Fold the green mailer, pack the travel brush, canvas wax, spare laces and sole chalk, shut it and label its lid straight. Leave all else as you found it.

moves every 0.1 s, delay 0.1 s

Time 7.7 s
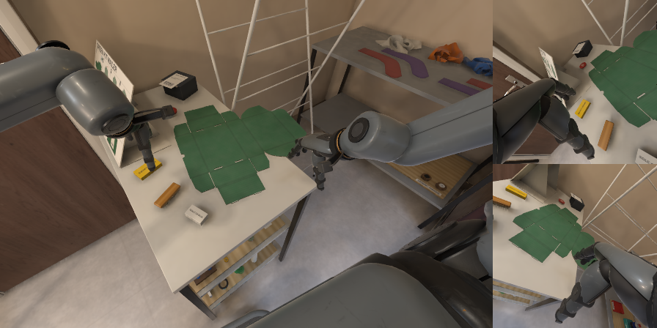C550 R541613343501600499459501591096t517487622i529606624m506607625r482607621e590497280 L439597346499600500542500409096t517513622i529394623m506393625r482393621e387545260 E476550

hold
E507499
E525496
E551491
E581485
E610480
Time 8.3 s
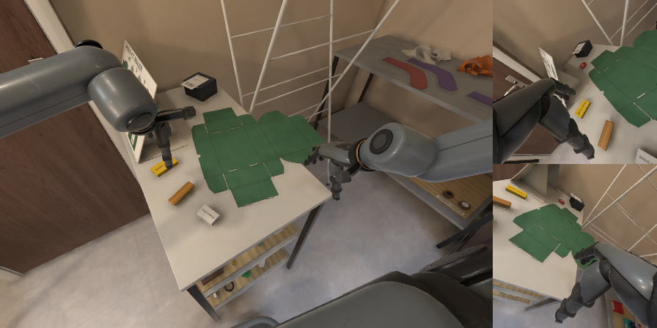C548 R560614334500600499476501597096t517487622i529606624m506607625r482607621e597497263 L460597355499600500525500403096t517513622i529394623m506393625r482393621e393545279 E486548

E634476
E652473
E662471
E666471
E662471
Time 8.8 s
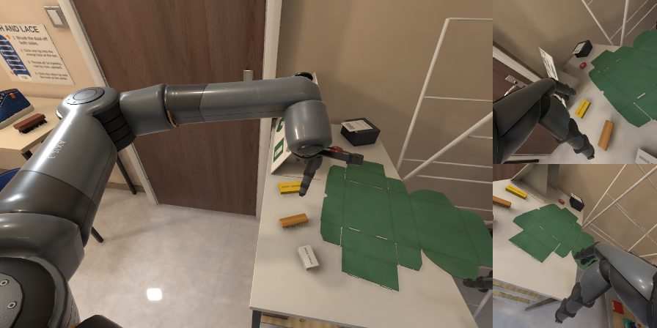C540 R615616258500600499553501585096t517487622i529606624m506607625r482607621e590500183 L561600345500600500448500415096t517513622i529394623m506393625r482393621e460548341 E532540

E652473
E634476
E611480
E582485
E550491
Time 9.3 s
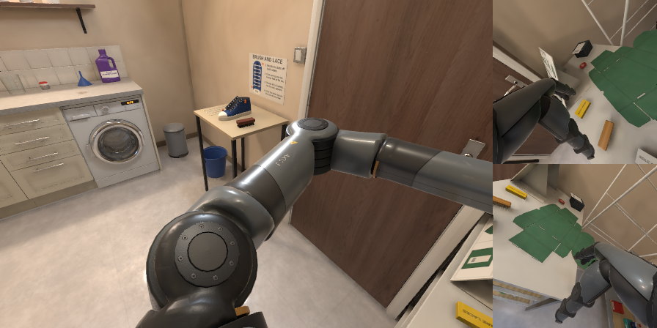C532 R605619177499600500595501530096t517487622i529606624m506607625r482607621e537502136 L620603278500600501405500469096t517513622i529394623m506393625r482393621e541551340 E572532

hold
hold
hold
hold
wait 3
R500498500 L500498500
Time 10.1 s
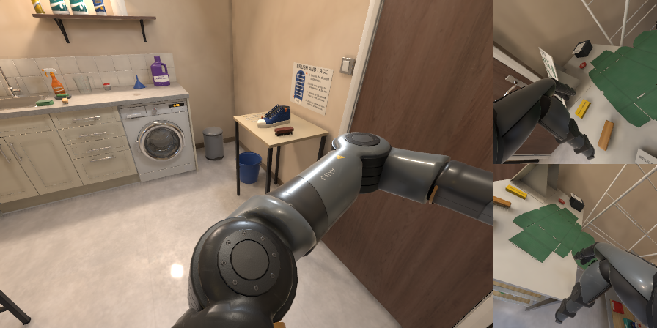C531 R600619168499600500598501522096t517487622i529606624m506607625r482607621e529503133 L624603268500600501403500477096t517513622i529394623m506393625r482393621e550551337 E577531

R500494500e500494500 L500494500e500494500
R500488500e501488499 L500488500e500488500
R500483500e501483499 L500483500e500483500
R499480500e500480500 L499480500e500480500
R499476500e497477502 L499476500e500477500
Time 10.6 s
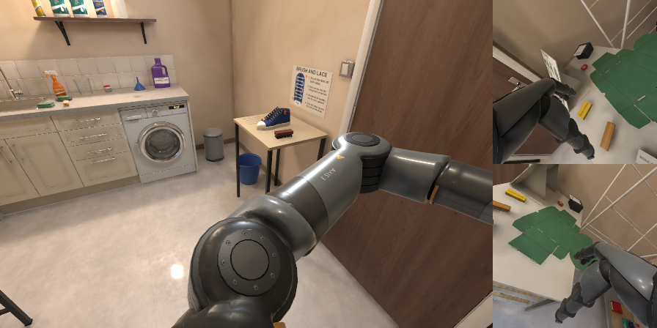C531 R601619168499600500598501522096t517487622i529606624m506607625r482607621e529504133 L624602268500600501403500477096t517513622i529394623m506393625r482393621e550552337 E577531

R500475500e496477502 L500475500e500477500
R500475500e496478502 L500475500e500478500
R500479500e500480500 L500479500e500480500
R500481500e501480499 L500481500e500480500
R500480500e500480500 L500481500e500480500
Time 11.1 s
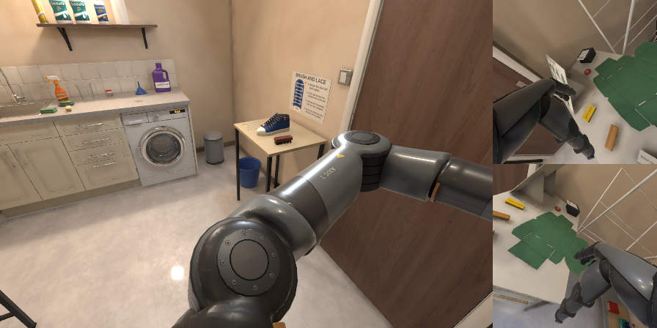C531 R600617168499600500598501522096t517487622i529606624m506607625r482607621e527502134 L624601267500600501403500477096t517513622i529394623m506393625r482393621e550550336 E577531

R500480500e500480500 L500480500e500480500
R499480500e500480500 L500480500e500480500
R500480500e501480500 L500480500e500480500
R500479500e500480500 L499479500e500480500
R500480500e501480500 L500480500e500480500
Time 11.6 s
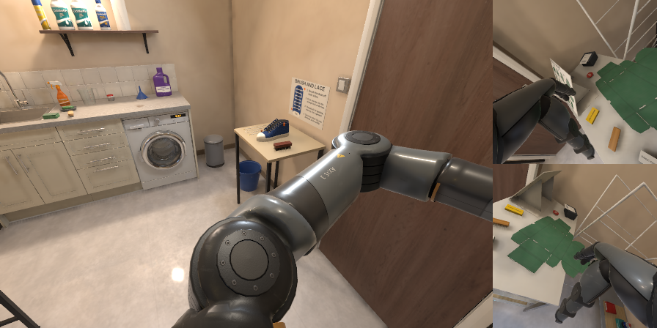C531 R600617168499600500598501522096t517487622i529606624m506607625r482607621e527502134 L624601267500600501403500477096t517513622i529394623m506393625r482393621e550550336 E577531

R500480500e501480500 L500480501e500480500
R500480500e500480500 L500480500e500480500
R500479500e499480500 L500479500e500480500
R499480500e500480500 L500480500e500480500
R499480500e500480500 L499480500e500480500
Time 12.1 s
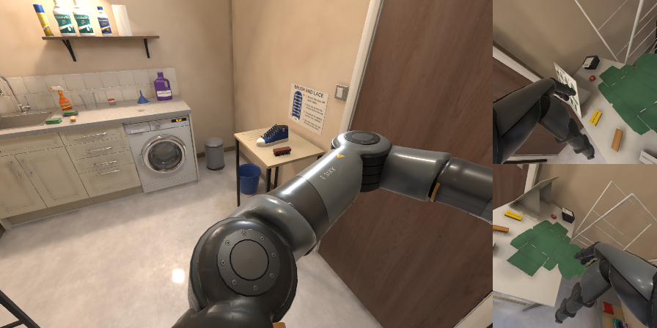C531 R600617168499600500598501522096t517487622i529606624m506607625r482607621e527503134 L624601267500600501403500477096t517513622i529394623m506393625r482393621e550551336 E577531

R500480500e501480500 L499480500e500480500
R500480500e501480500 L500480500e500479500
R500480500e501480499 L500480500e500479500
R500481500e502480499 L500481500e500480500
R500484500e505482498 L500484500e500482500
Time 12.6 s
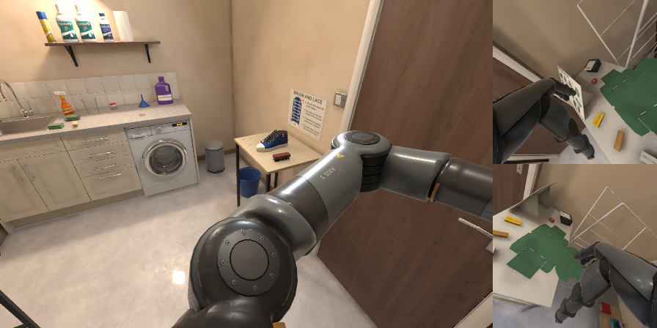C531 R600618168499600500598501522096t517487622i529606624m506607625r482607621e528502134 L624601267500600501403500477096t517513622i529394623m506393625r482393621e550550337 E577531

R500489500e505487498 L500489500e500486500
R500495500e502494499 L500495500
Re500499500
L500499500
hold
hold
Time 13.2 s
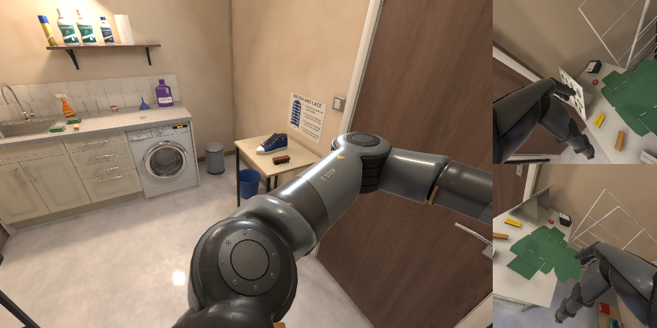C531 R600619168499600500598501522096t517487622i529606624m506607625r482607621e529503133 L624603268500600501403500477096t517513622i529394623m506393625r482393621e550551337 E577531

hold
L499500499499500500500
L497505493495500502500
L492512483488499504500
L486519473480497507500
L481522463473494511500e498522502
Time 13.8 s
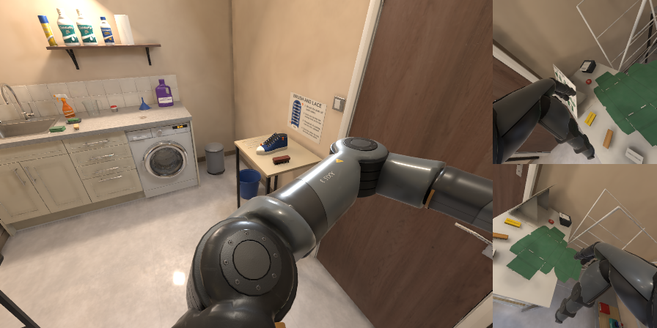C531 R600619168499600500598501522096t517487622i529606624m506607625r482607621e529503133 L620608260494598483403490476096t517513622i529394623m506393625r482393621e550556337 E577531

L476520455465491515500e495528503
L474515450459488518500e491536504
L475506449454483522500e487542504
L479495452450478527500e483545503
L487486461447473531500e478547502
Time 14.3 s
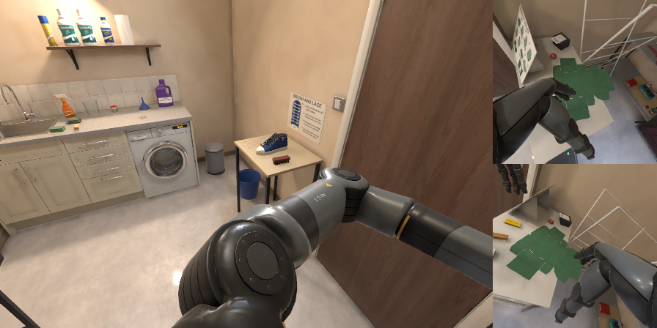C531 R600619168499600500598501522096t517487622i529606624m506607625r482607621e529503133 L607612231480552417423439480096t517513622i529394623m506393625r482393621e545575338 E577531

L499480475446469535500e473548501
L511479492447466538500e469547499
L522484509448465540500e466545497
L528494526451464540500
L531507539455465540500
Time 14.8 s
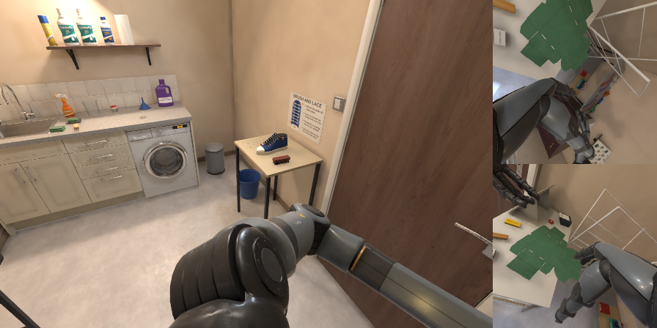C531 R600619168499600500598501522096t517487622i529606624m506607625r482607621e529502133 L614600227530469410476406525096t517513622i529394623m506393625r482393621e533594338 E577531

L528519546458467538500
L522529548464470534500
L515534546469473530500
L509534540475477525500
L505528530482482519500
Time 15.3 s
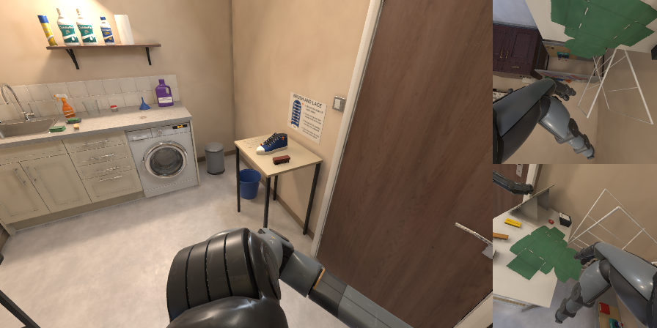C531 R600619168499600500598501522096t517487622i529606624m506607625r482607621e529502133 L628615255592468476500439580096t517513622i529394623m506393625r482393621e512612333 E577531

L502520520488488512500
L500510509494494505500
L500503503
hold
L500500500
hold
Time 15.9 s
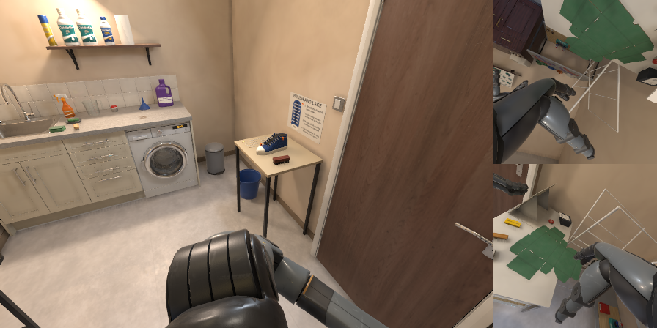C531 R600619168499600500598501522096t517487622i529606624m506607625r482607621e529502133 L629621261597477490496449586096t517513622i529394623m506393625r482393621e508614332 E577531

L500499501499500501500
L503496504496497502500
L507491510490492505500
L511486517482487508500e500503496
L514483524474483512500e499506492
L513486529467480516500
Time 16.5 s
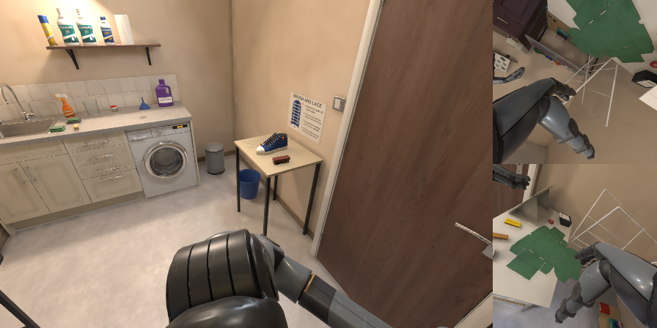C531 R600619168499600500598501522096t517487622i529606624m506607625r482607621e529502133 L632617266599484505489462592096t517513622i529394623m506393625r482393621e508614332 E577531

L510490532461477520500
L504497531457475524500
L497504527454475528500
L489509524456477529500e498509488
L480510522463480529500e495509489
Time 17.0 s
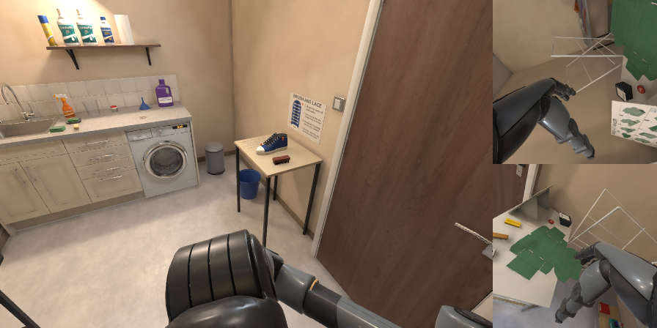C531 R600619168499600500598501522096t517487622i529606624m506607625r482607621e529503133 L635617285580547537448524582096t517513622i529394623m506393625r482393621e508618326 E577531

L471509518471485530500e495506492
L464507512477490530500e495504495
L459504504481495528500e496503496
L457501498484499526500e496503497
L457498494486502523500e497502497
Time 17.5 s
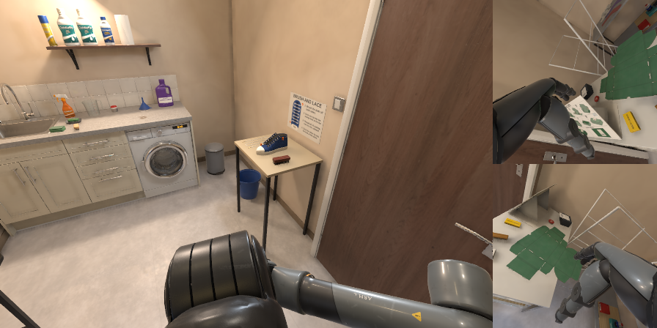C531 R600619168499600500598501522096t517487622i529606624m506607625r482607621e529503133 L615622290534593516419521555096t517513622i529394623m506393625r482393621e505621323 E577531

L460496492489504520500e497501498
L464495493493506517500e498501498
L472495496495505512500e499501499
L481497498497503508500e500501500
L490498499499502505500e501500500
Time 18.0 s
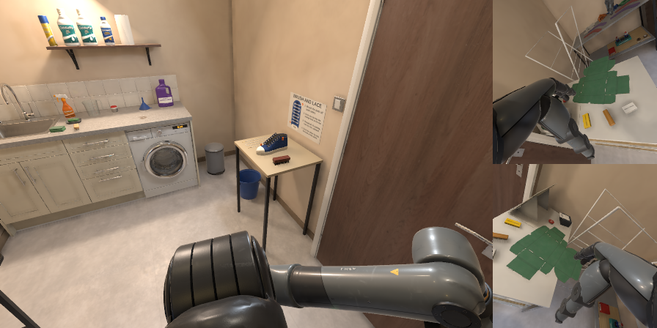C531 R600619168499600500598501522096t517487622i529606624m506607625r482607621e529503133 L595620286506600499420505559096t517513622i529394623m506393625r482393621e503622322 E577531

hold
L500500500
R500500500
hold
L500500500
R501500502
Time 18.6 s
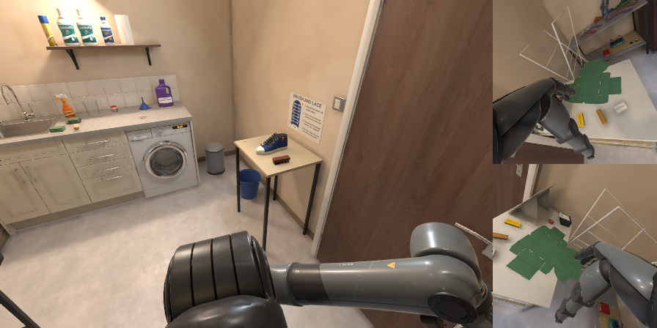C531 R600619168499600500598501522096t517487622i529606624m506607625r482607621e529503133 L594620286503600498420503560096t517513622i529394623m506393625r482393621e503622322 E577531

R503500504500499498500
R505500507501497497500
R508500510502496496500e502512487
R511500512502496495500e504515484
R512500514501495494500e507517483
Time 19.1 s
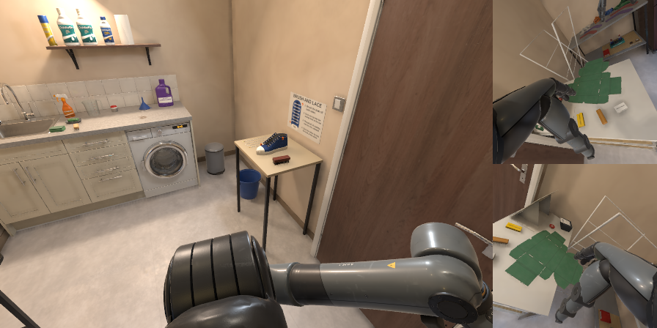C531 R604619173505600502596495527096t517487622i529606623m506607625r482607621e531507128 L594620286503600498420503560096t517513622i529394623m506393625r482393621e503621322 E577531

R513499516501495493500e508521481
R515498518501495492500e508526479
R517498519501495491500e509530478
R517498518500496490500e510534479
R517498518500497491500e510538479
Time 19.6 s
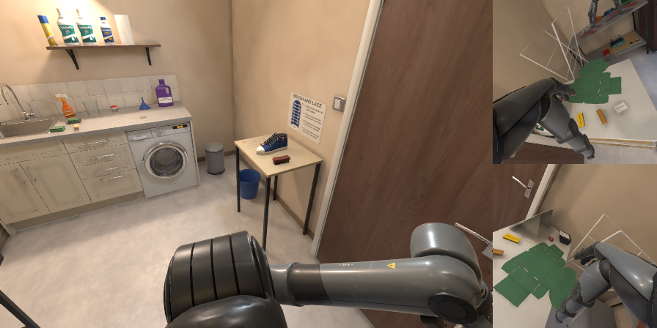C531 R613618182520598504591480535096t517487622i529606623m506607625r482607621e536521118 L594620286503600498420503560096t517513622i529394623m506393625r482393621e503622322 E577531

R517498517499497492500e510543481
R517498516498498492500
R515499515497499493500
R513501513496500495500
R511502512495500497500e508555493
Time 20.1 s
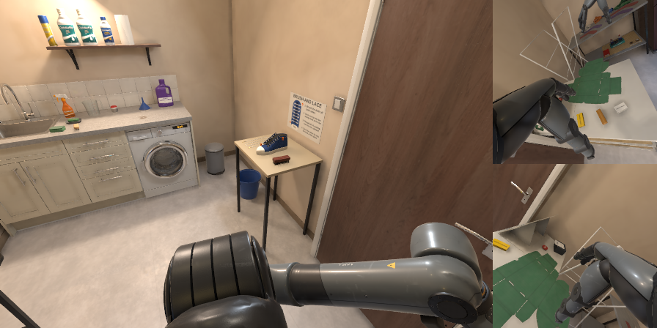C531 R622618190532595501587471539096t517487622i529606623m506607625r482607621e541546109 L594620286503600498420503560096t517513622i529394623m506393625r482393621e503622322 E577531

R508504511495499499500e506558496
R505505510495499502500e504559502
R503505511495498504500e505555507
R500505513495496505500e505555513
R497503515495494506500e503554516
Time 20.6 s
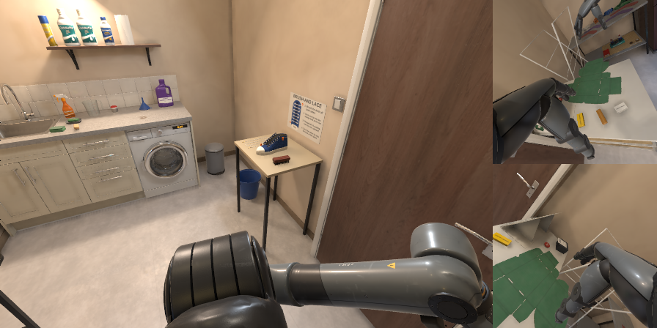C531 R625620196528596494587477543096t517487622i529606623m506607625r482607621e543571110 L594620286503600498420503560096t517513622i529394623m506393625r482393621e503622322 E577531

R495503516496492507500e503551520
R493502517497491508500e503547523
R491501518498489508500e502543526
R489500518499487508500e501540528
R488500518500486508500e500536529
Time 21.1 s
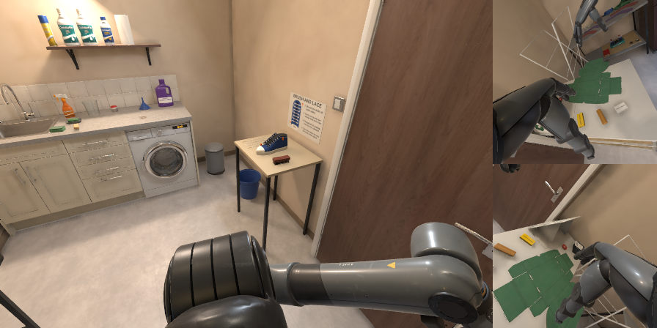C531 R620622206514599493579493561096t517487622i529606623m506607625r482607621e545602124 L594620286503600498420503560096t517513622i529394623m506393625r482393621e503622322 E577531

R487499518501486507500e500532530
R487498517501485505500e499527529
R487498516502485505500e499523528
R488498515502486504500e499519526
R489497513502488503500e499516524
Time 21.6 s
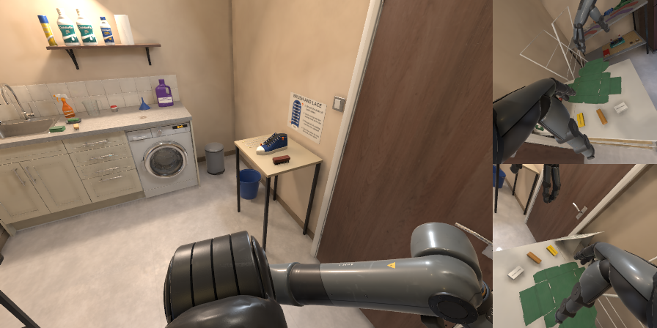C531 R613621215505600498560499580096t517487622i529606623m506607625r482607621e544616139 L594620286503600498420503560096t517513622i529394623m506393625r482393621e503622322 E577531

R491497511503489502500e499513520
R493497509503491502500e499510517
R494497507502493501500e499507513
R495498505501495501500e499504509
R497499502500497500500e500502505
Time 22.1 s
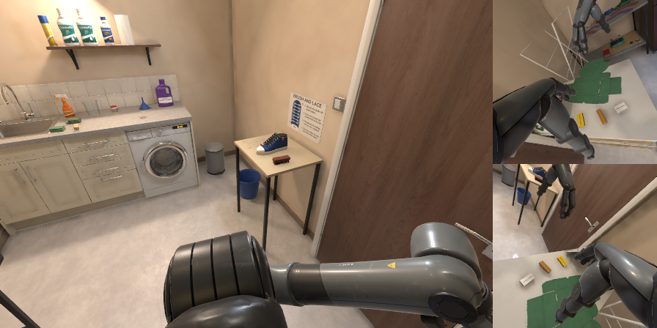C531 R609620220502600503547497588096t517487622i529606623m506607625r482607621e543621148 L594620286503600498420503560096t517513622i529394623m506393625r482393621e503622322 E577531

R499500500500499500500
R500500500
hold
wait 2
B498500505
B496500513
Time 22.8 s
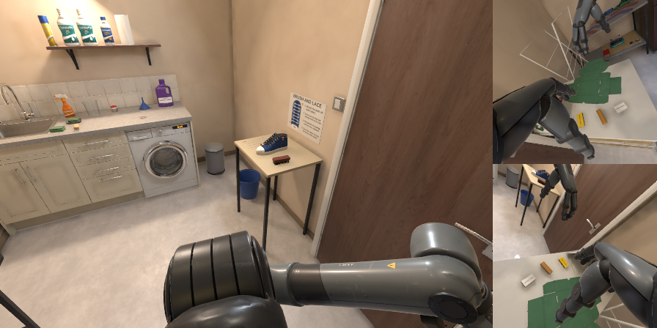C531 R609620220502600503546497589096t517487622i529606623m506607625r482607621e543621148 L594620286503600498420503560096t517513622i529394623m506393625r482393621e503622322 E577531

B493500524
B491500533
L498500502 B488500541
R499499502 B486499548
B484499555
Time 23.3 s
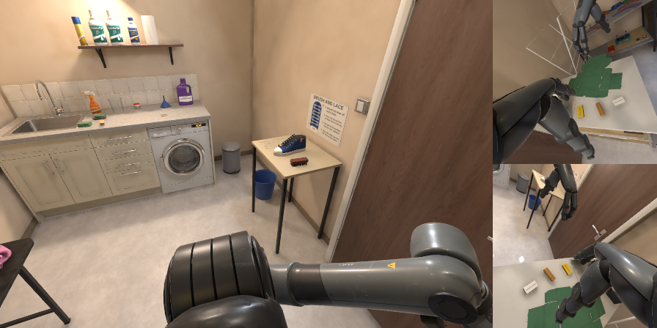C531 R609620220502600503546497589096t517487622i529606623m506607625r482607621e544621149 L594620286503600498420503560096t517513622i529394623m506393625r482393621e500622322 E577531

L499499500 B482499561
B480499566
B479499572
B477498576
L499500500 B476498579
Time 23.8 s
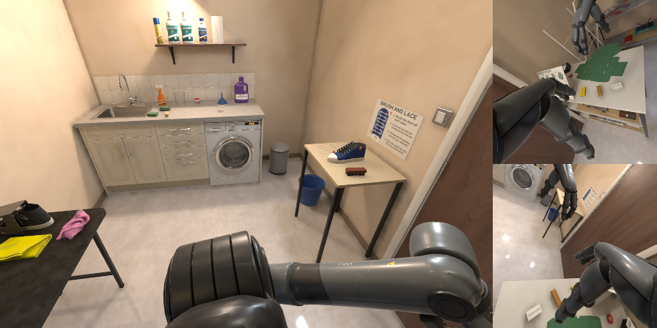C531 R609620220502600503546497589096t517487622i529606623m506607625r482607621e544621150 L594620286503600498420503560096t517513622i529394623m506393625r482393621e499622322 E577531

R499500500500499500500 B476498581
B476498582
B475498583
R500500500 B475498581
B477498578
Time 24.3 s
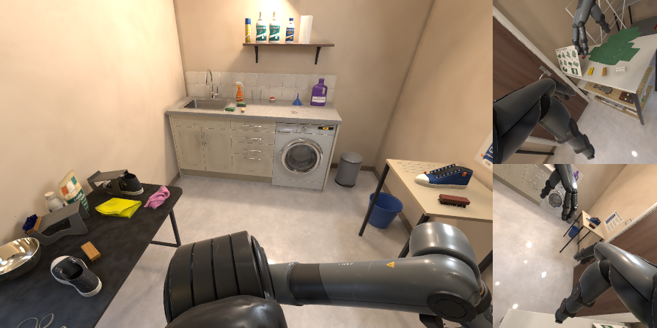C531 R609620220501600503545497589096t517487622i529606623m506607625r482607621e544621150 L593620286503600498420503560096t517513622i529394623m506393625r482393621e498622322 E577531

B478498575
B478498571
B479498566
B481498561
B484499555
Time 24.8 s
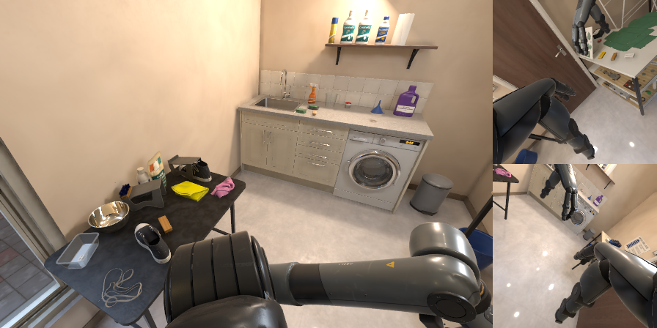C531 R609620221501600503545497589096t517487622i529606623m506607625r482607621e545621149 L594620286503600498420503560096t517513622i529394623m506393625r482393621e500622322 E577531

R500500499 B486499547
B488499540
B490499533
R501500498 L501500499 B493499524
R500500498500501500500 B496499515
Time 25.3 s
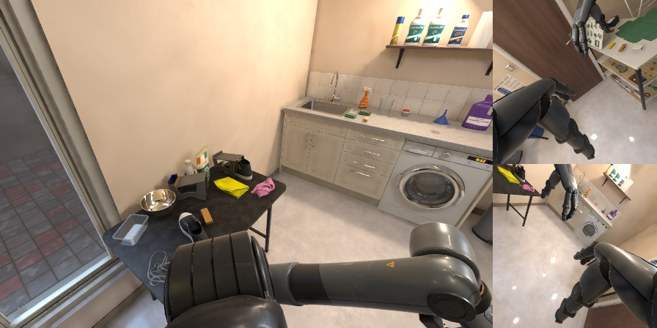C531 R609620220502600503545497589096t517487622i529606623m506607625r482607621e544621148 L594620286503600498420503560096t517513622i529394623m506393625r482393621e502622322 E577531

L501500498 B498499507
B502499502
B509499499
B516499499
B522499501
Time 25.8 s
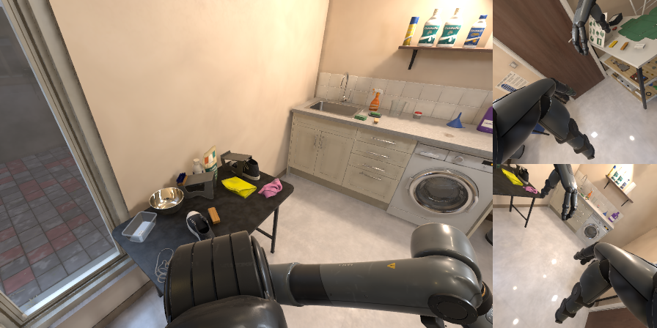C531 R609620220502600503546497589096t517487622i529606623m506607625r482607621e545621148 L594620286503600498420504560096t517513622i529394623m506393625r482393621e505622323 E577531

B528500502
B535500502
B541500500
B546500498
B551500498
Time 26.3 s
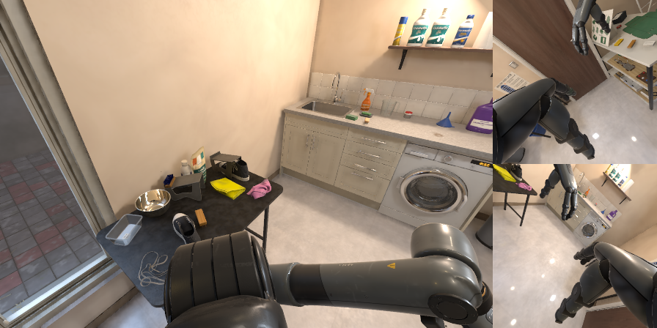C531 R609620220502600503546497589096t517487622i529606623m506607625r482607621e546621149 L594620286503600498420503560096t517513622i529394623m506393625r482393621e507622323 E577531

B555500497
B560500496
B563500495
B566500495
B569500494
